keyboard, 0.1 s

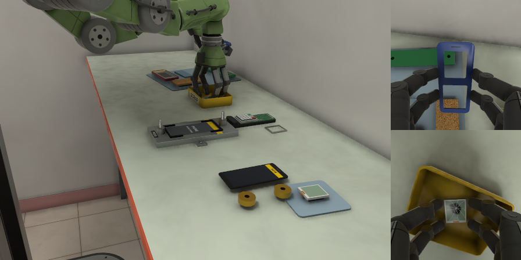R 49 332 1010, 0 100 0, 71 0 -70, 35, tips 18 -26 147, 18 25 147, -18 25 147, -18 -26 146. L 70 238 1197, 44 85 29, 47 6 -88, 41, tips 19 27 146, 18 -30 146, -18 -30 146, -18 28 146. Base. Camera 353, 1 41 91, 100 -1 0

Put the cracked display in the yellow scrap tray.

R> r3 L> x15
